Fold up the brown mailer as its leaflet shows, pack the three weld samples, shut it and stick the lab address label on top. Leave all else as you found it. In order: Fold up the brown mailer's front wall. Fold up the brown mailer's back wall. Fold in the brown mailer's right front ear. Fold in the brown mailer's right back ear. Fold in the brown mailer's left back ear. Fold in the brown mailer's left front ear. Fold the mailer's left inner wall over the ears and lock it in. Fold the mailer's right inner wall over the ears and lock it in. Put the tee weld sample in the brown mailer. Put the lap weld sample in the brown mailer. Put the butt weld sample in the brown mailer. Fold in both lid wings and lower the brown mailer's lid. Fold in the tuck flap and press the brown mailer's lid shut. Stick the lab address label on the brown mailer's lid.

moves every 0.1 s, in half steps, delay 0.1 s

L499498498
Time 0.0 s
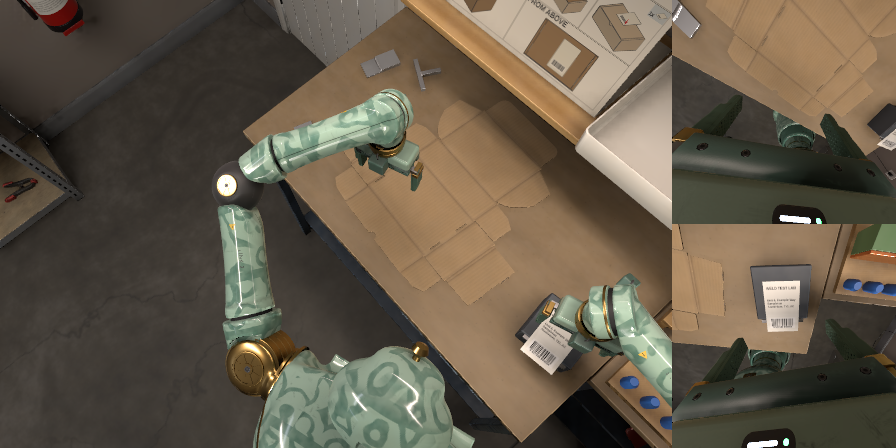C569 R581756286500600501585500448110e618716226 L500744367500600500585500448110e433708348

R499498498 B500503499
R499498498 B501510495
L498500501 B502519489
B503530484
B504539479
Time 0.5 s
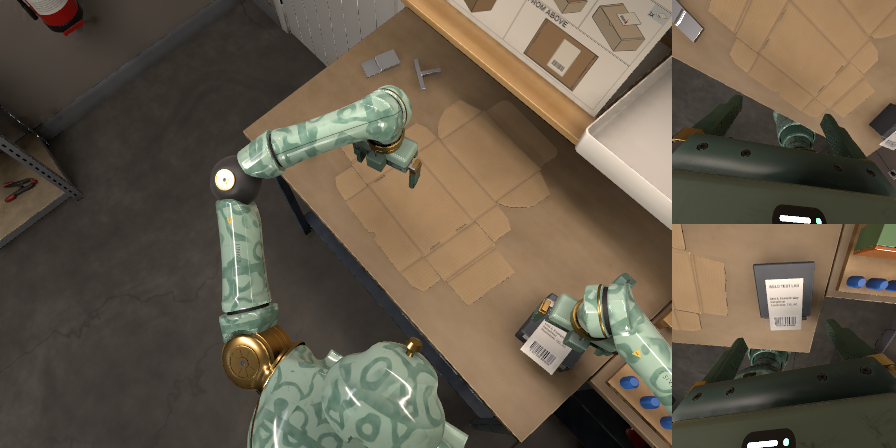C569 R579756287500600501584500446110e615716226 L499744370499600500584500446110e432707350

B506547474
B507554471
B507560468
B508564465
B509566464
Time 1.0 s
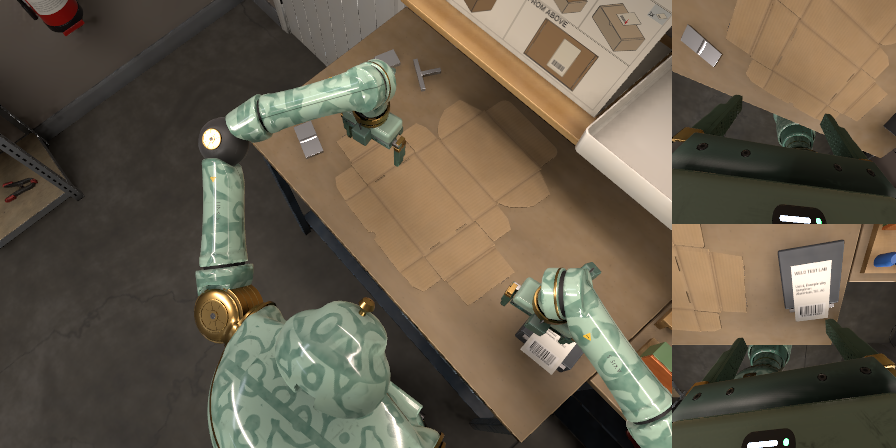C569 R563756294500600501578500438110e595716229 L493744385499600500579500438110e425708371

B509568463
B508566465
B508564466
B507560467
B507555470
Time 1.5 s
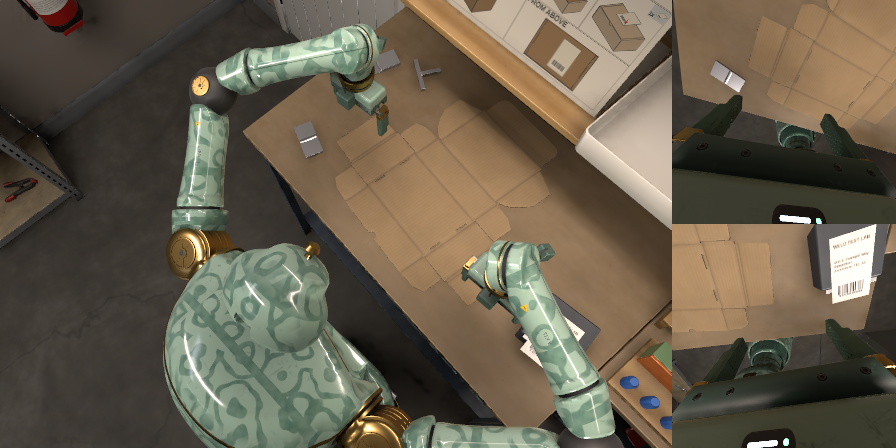C569 R544756306501600500569500427110e564716239 L487744406500600500569500428110e417708404

B506548474
B505540479
B503531483
B502521489
B501511494
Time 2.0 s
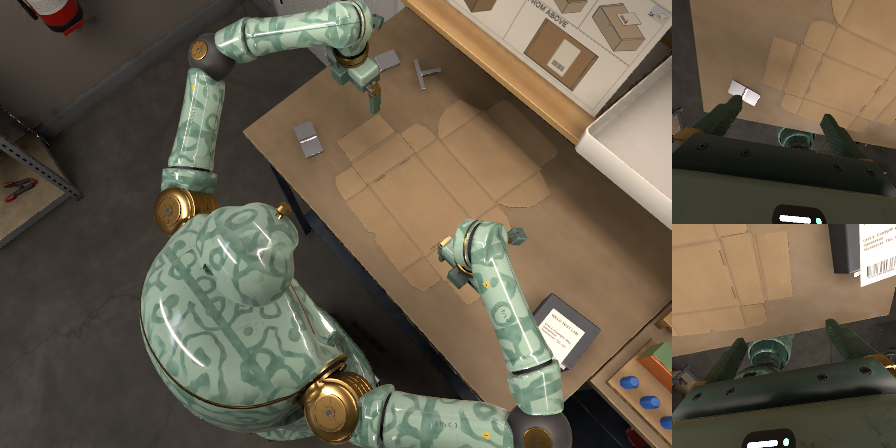C569 R535756314501600500564500423110e552716244 L485744417500600500564500423110e416708419

hold
hold
hold
hold
hold
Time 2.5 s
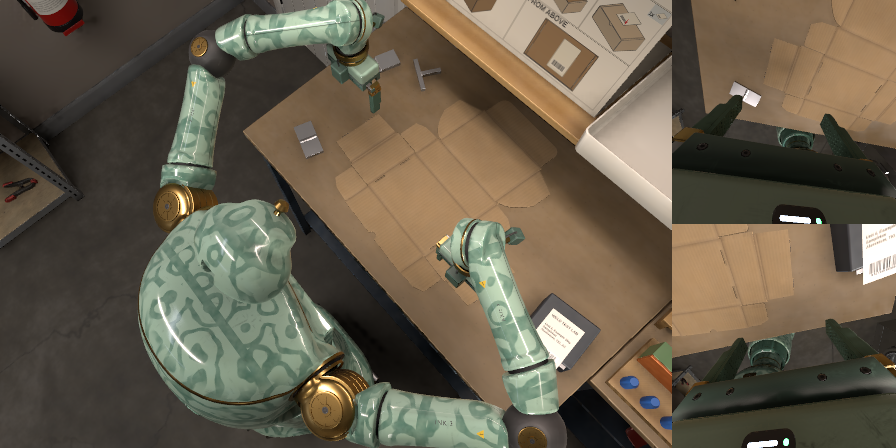C569 R535756314500600500563500422110e550716245 L485744418500600500563500423110e416708421

R499492498 L499492498e495486496
R498476496e493470495 L498476496e491458487
R496458497502500499500e487448493 L495456496e489434479
R496448497e486440494 L496446497e492428477
R497450499e485442497 L497448499e496434480
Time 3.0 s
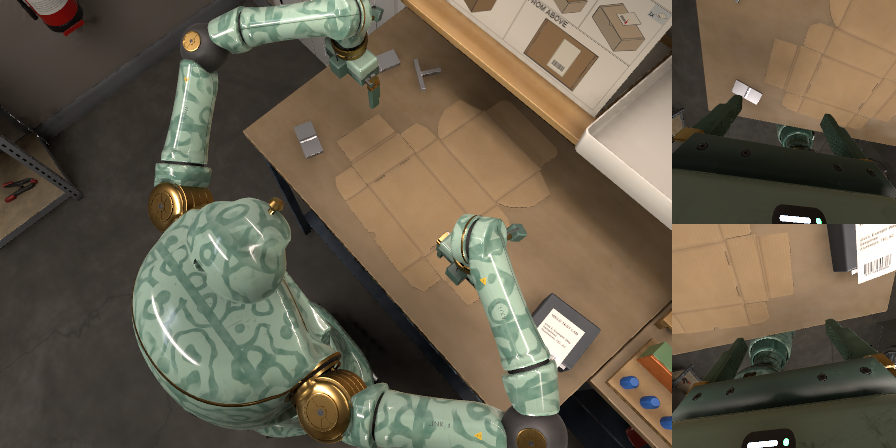C569 R534750314501600501563500422110e548710244 L485738417500600500563500423110e414700419

R501458502e487446498 L503458501e498444483
R503472501e490458498 L503472501e498458488
R502490499498500501500e496480500 L501492502e499480494
hold
R501500502
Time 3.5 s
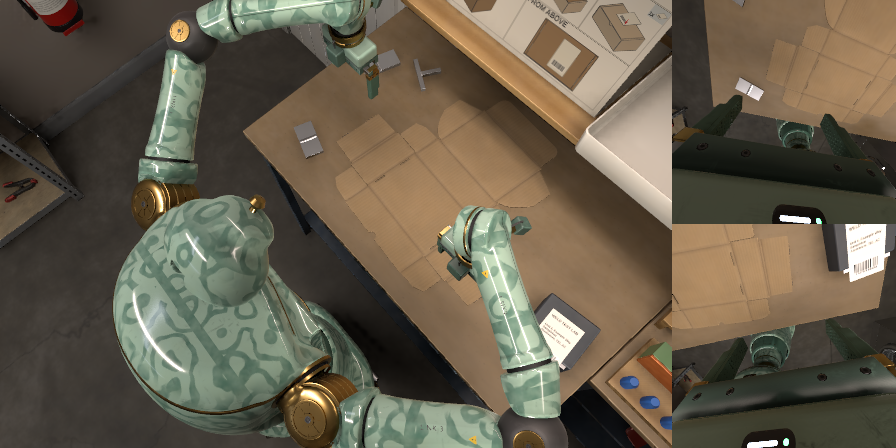C569 R534743314500600500563500423110e545698243 L485731418499600500564500423110e414687415

hold
hold
hold
R496500500
R488504504503500505500
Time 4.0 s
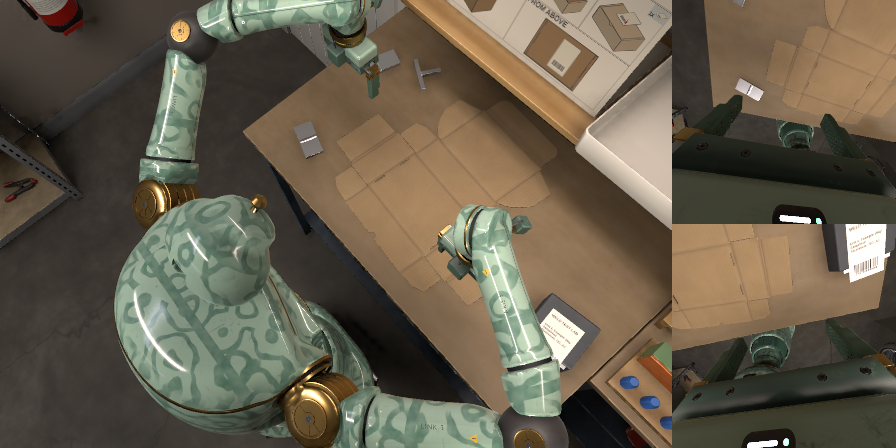C569 R534743314500600500563500422110e545698244 L485731418500600500563500423110e414687415

R480508509506502511500
R471512513507502517500
R460514519507502521500e506518506
R449516523510504527500e506522508
R436514525512508535500e506528503
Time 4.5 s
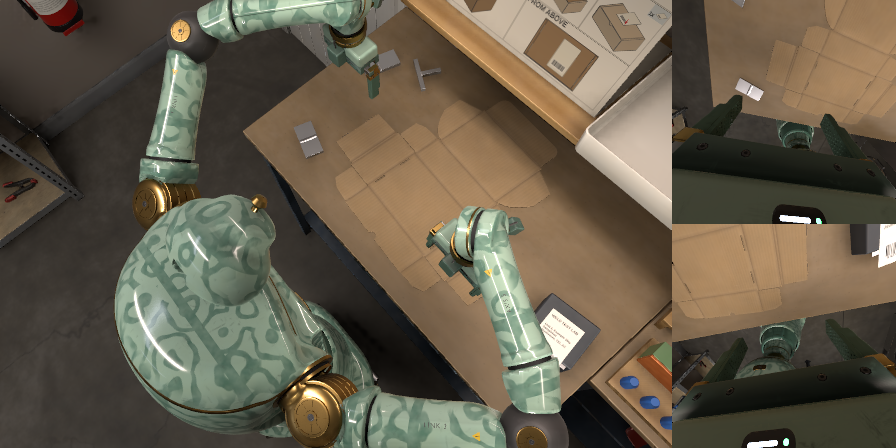C569 R527746317487599505561512422110e546702245 L485731418500600500563500423110e414687415

R427510528512510544500
R417504531513514550500
R411496534511518555500
R407482534509522563500e505556502
R405466535506526574500e504558498
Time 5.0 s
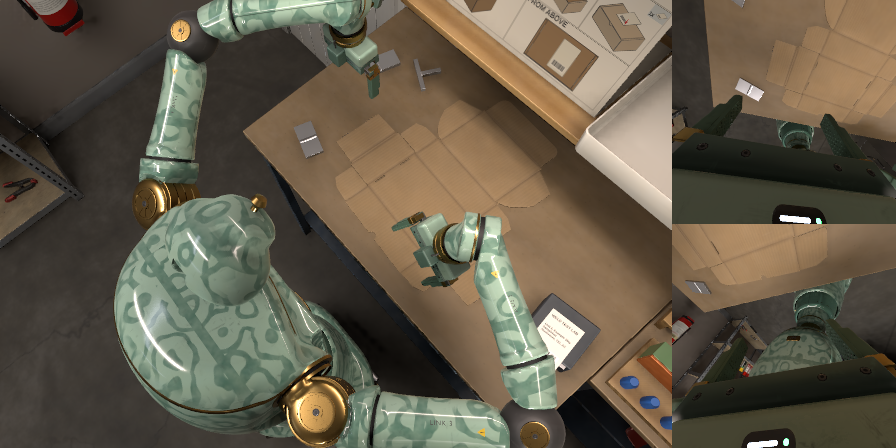C569 R504746326445581520535545418110e549715246 L485731418500600500563500423110e414687415

R412450536502530580500
R427434537497534588500
R443418537489538594500
R463406538482540602500
R489400538476538608500
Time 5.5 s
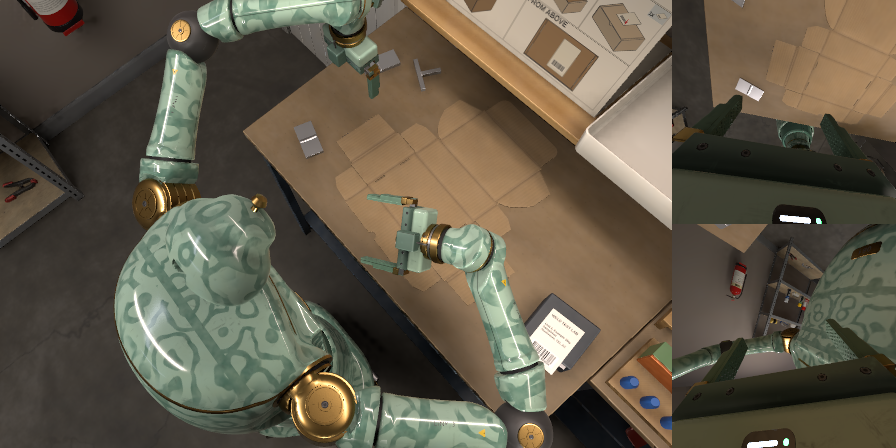C569 R487729336412524541471542414110e548732245 L485731418500600500563500423110e414687415

R513396541467532617500e478590493
R537400539463524622500e472596499
R561414538459518626500e466598500
R587438535456512630500e458596498
R610468532452504635500e449596493
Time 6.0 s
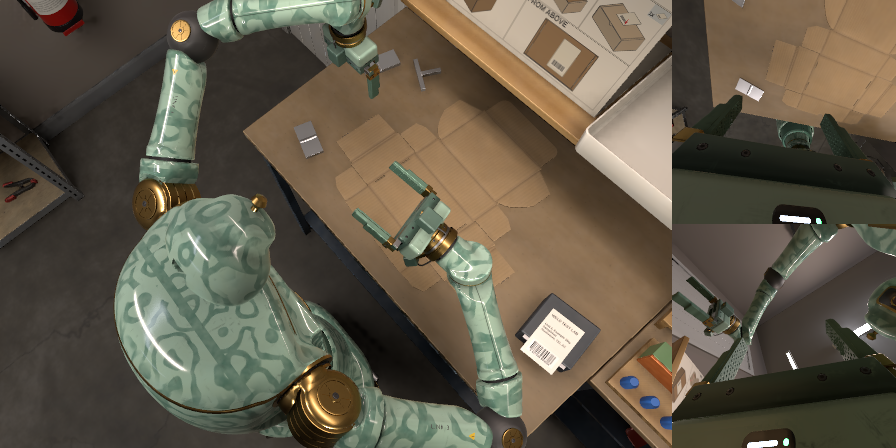C569 R498706346437455563450461423110e541755244 L485731418500600500563500423110e414687415

R624504529449498638500
R628542522449494638500
R622580516450490640500
R605610505454486638500
R583636494456482639500
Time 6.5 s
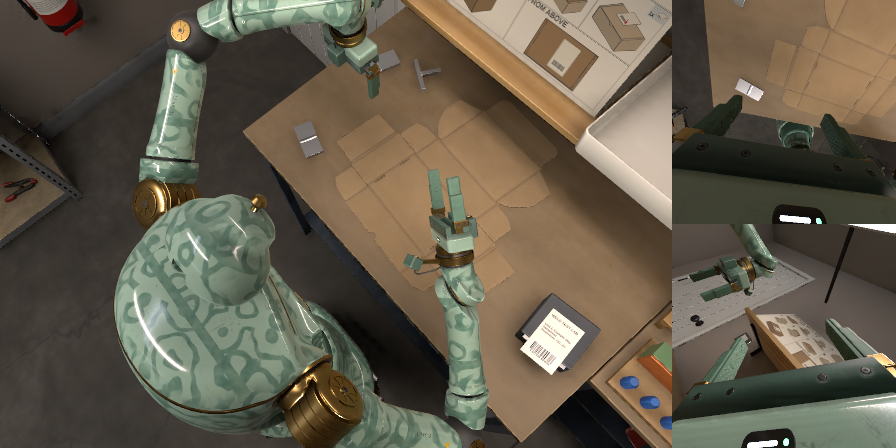C569 R529718351497449586539420454110e524776238 L485731418500600500563500423110e414687415

R557650483459478635500e407564461
R530654471465478630500e406554460
R501652459469476625500e402546457
R477642449472476622500e399536456
R458622443476478613500e403524459
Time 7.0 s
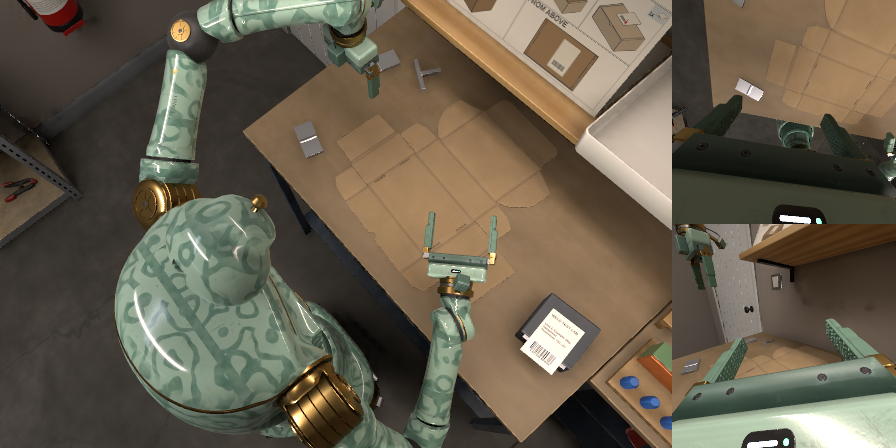C569 R536753345514486598598490484110e506787229 L485731418500600500563500423110e414687415

R443606435480478606500e407514457
R435586433485478599500e411506457
R431566430489480590500e417498458
R430550429490482583500e421490458
R433534429492482574500e427486462
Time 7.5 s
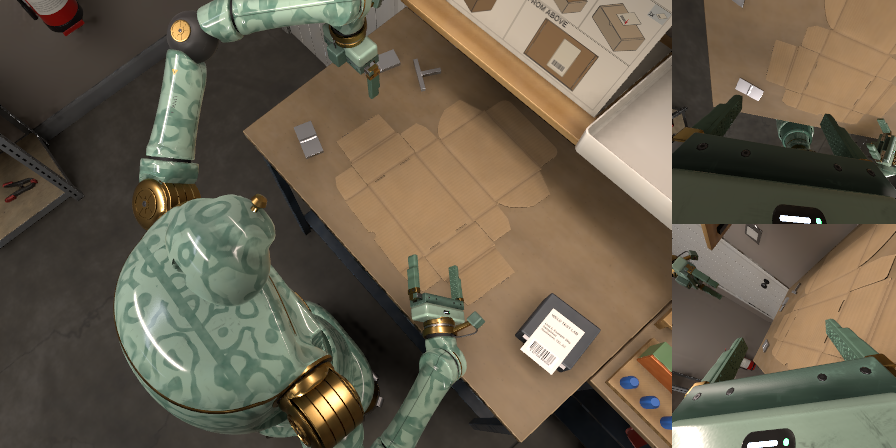C569 R520777328496508600571571497110e482790218 L485731418500600500563500423110e414687415

R437520434495484566500e435482467
R442512438497486558500e441480470
R448504441498488551500e446480472
R456498447499488544500e455480476
R462496455499490537500e463482481
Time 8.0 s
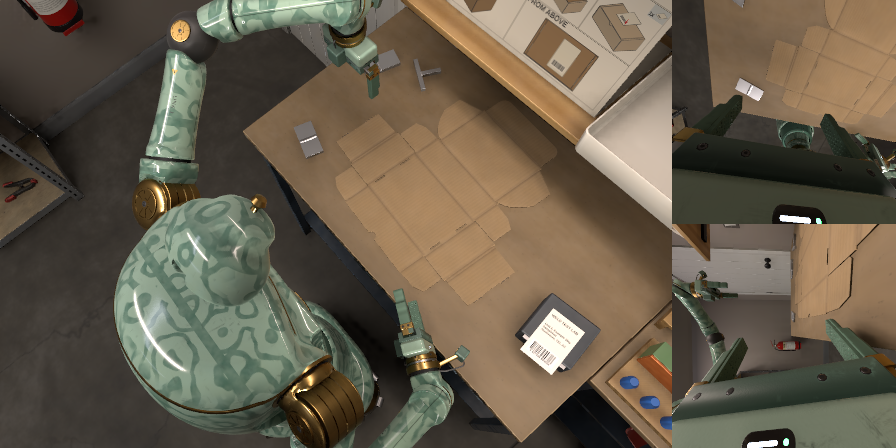C569 R504781310478505598520598500110e462784208 L485731418500600500563500423110e414687415

R469494462500492530500e469482485
R475494470501494522500e476486488
R482494480501496515500e485490492
R490496485501496511500e491494496
hold
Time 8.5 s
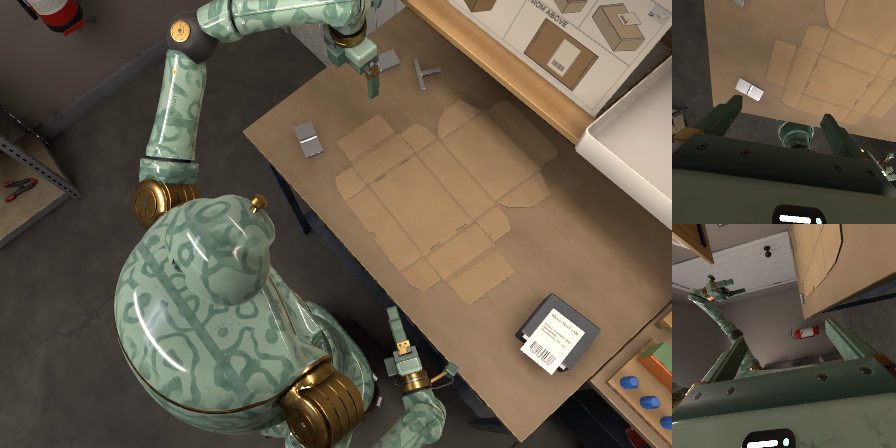C569 R498780303473500596501600500110e456781205 L485731418500600500563500423110e414687415

hold
R498500501
hold
hold
R495524496500500500485 L512518489495500496491
R489552492500500500460 L528540476489500492473
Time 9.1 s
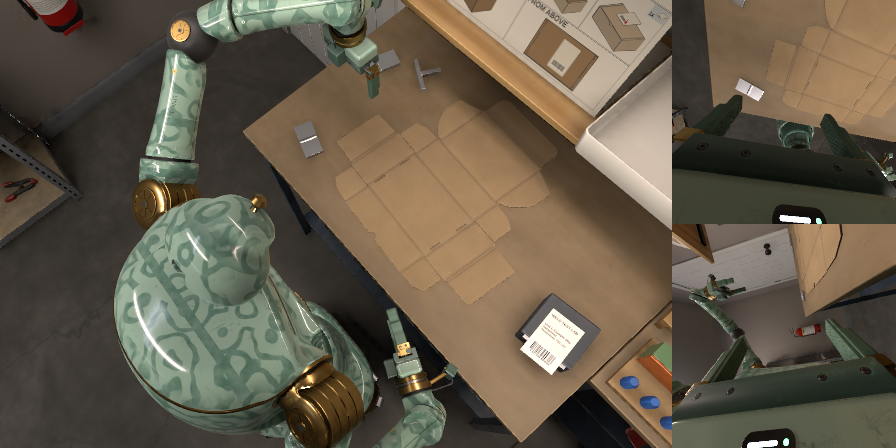C569 R498780302472500596500600500110e456781205 L485731418500600500563500423108e414687415

R485584490498500501467 L545568462484500486500
R482600487497500499480e471510522 L560584452478500480481
R482590487 L565594447474500477500
R486568491 L567596446474500477482
R493538495500500500500 L567596444474500477500
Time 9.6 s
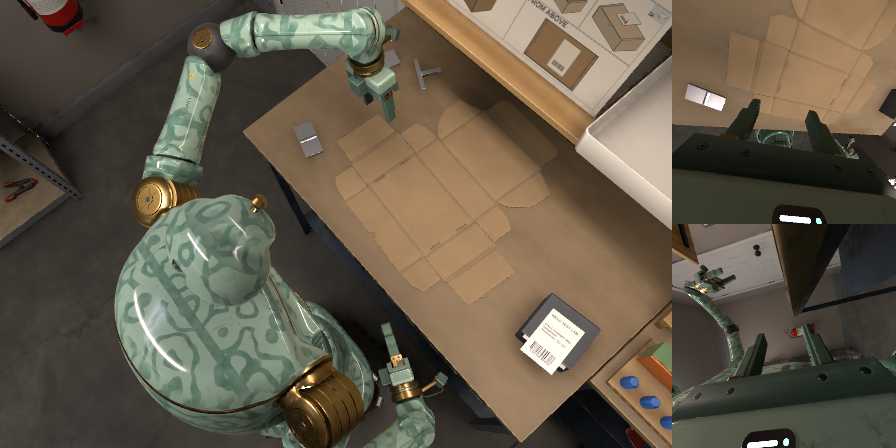C569 R495801299473500596500600500051e450782209 L499751407514597482562477425050e418700418

L569596443474500477481
R499500498 L568594445474498477500
L568596445474498477482
L568594445473498476500
L565594447476500477492
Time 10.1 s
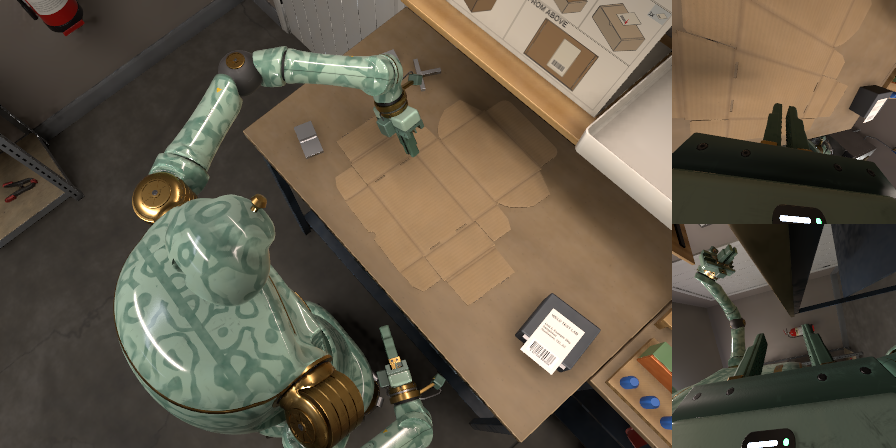C569 R494804299473500596500600500051e449783210 L518778391533585459554447435008e428726418

L551590459481500481500
L537584471486498487500e521564475
L519572485494498492500
L507560496
L500546500
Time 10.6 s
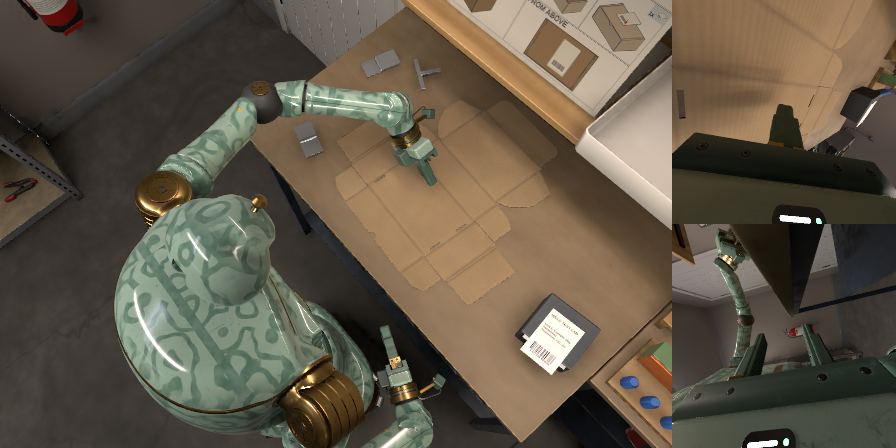C569 R494804299473500596500600500051e449783210 L526799384541577450549436441000e433741412

L500532500
L500516500
L500506500
hold
hold
L490500485
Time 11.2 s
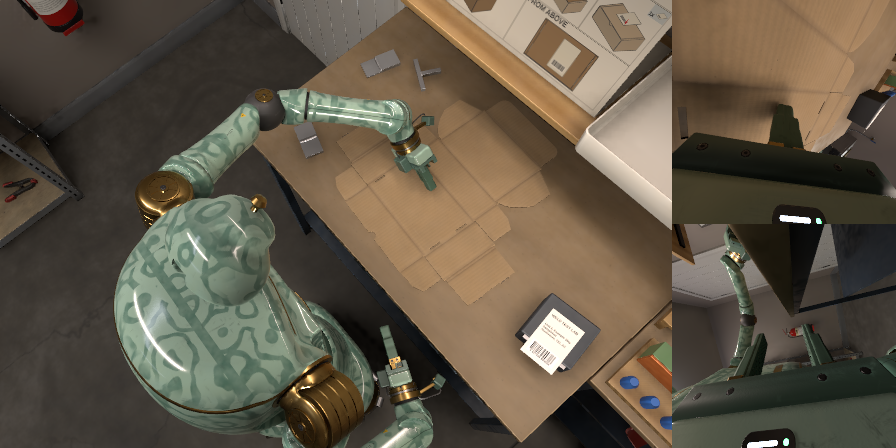C569 R494804299473500596500600500051e449783210 L526803384541577451549436441000e433744411

L478502471
L467502454
L457502441
L452502432
L452502431e476490515
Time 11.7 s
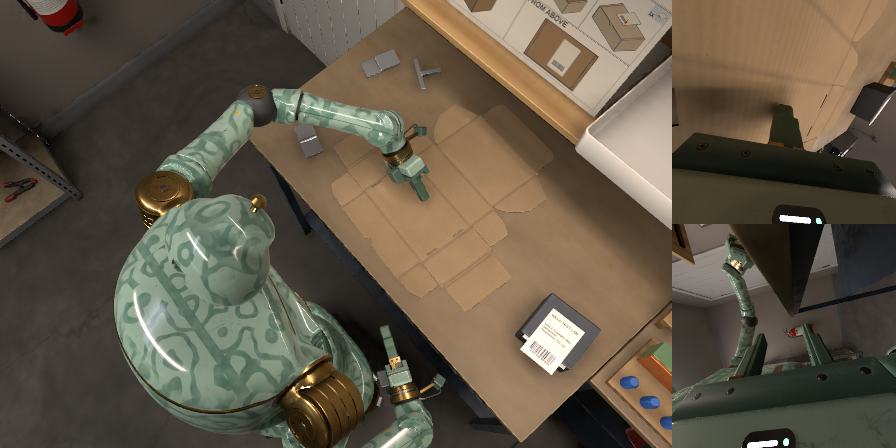C569 R494804299473500596500600500051e449783210 L520803376541577451549436441000e428743414

L452502431e482488512
L452502432e487490509
L456502439e489494506
L464502449e493496504
L479502468e498500501
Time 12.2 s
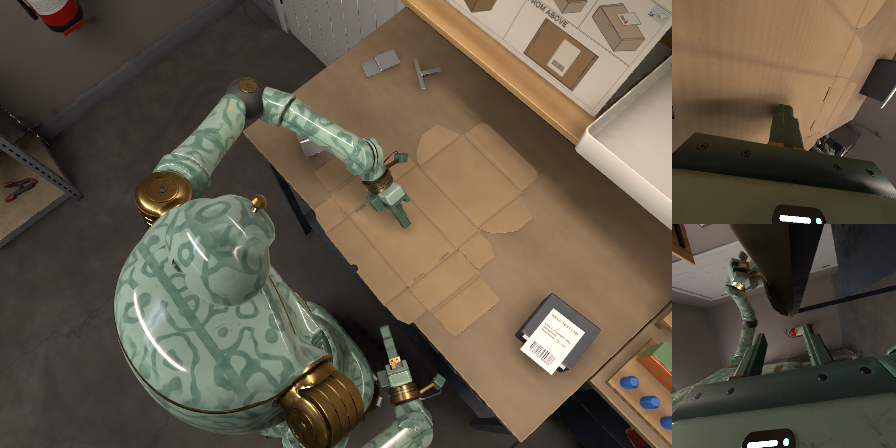C569 R494804299473500596500600500051e450783210 L508803359542577451549436441000e423741417

Le500502500
hold
hold
L491502491
L482502483
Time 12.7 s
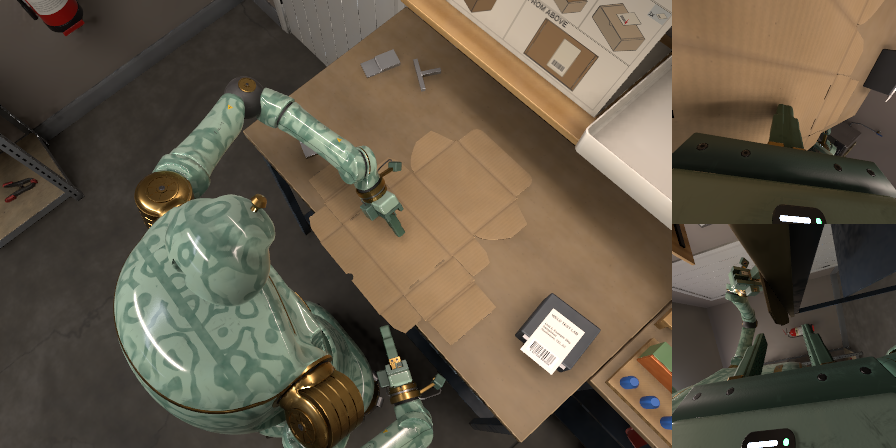C569 R494804299473500596500600500051e449783210 L506803355541577451549436441000e423741417

L475502479
L476502481
L484502488
hold
hold
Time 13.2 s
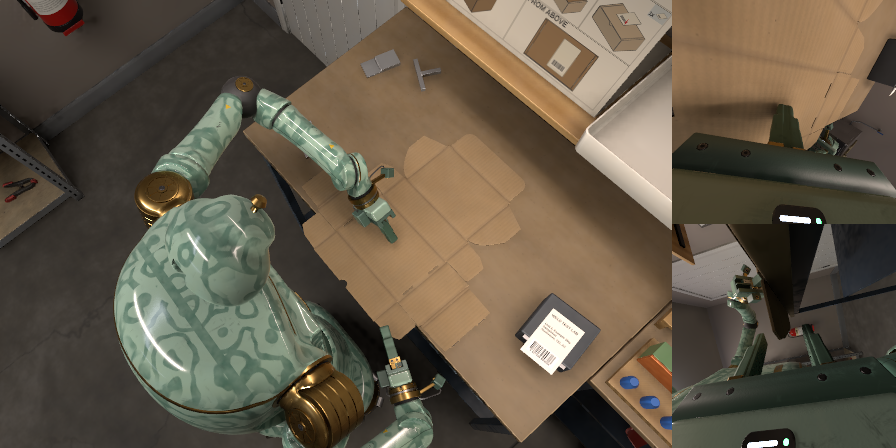C569 R494804299473500596500600500051e449783210 L501803351541577451549436441000e421741418

hold
R498500510500496500494
R495500521500490500483
R491500534500488500500
R489500542500490500493
